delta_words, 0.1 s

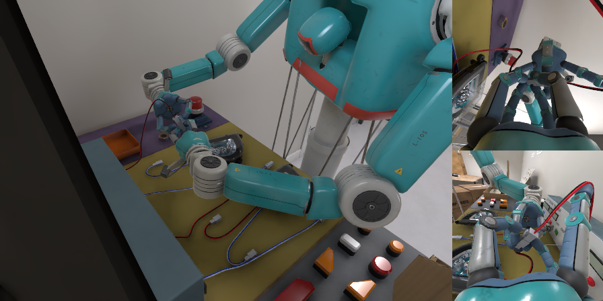R -108 374 571, 49 7 -87, -73 58 -37, 25, tips 0 -20 111, 87 0 116, 0 18 110, -90 0 114. L -97 402 576, -36 13 93, -91 -28 -31, 10, tips 0 14 124, 9 0 121, 0 -9 122, -15 0 124. Base. Camera 1403, 2 63 78, 100 -3 0

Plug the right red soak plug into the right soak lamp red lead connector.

R right 0 tipaway 0 open 11t500496500i509500492m500506501r494500495 L right 0 close 10t500490495i494500497m500507496r514500493 B500500500
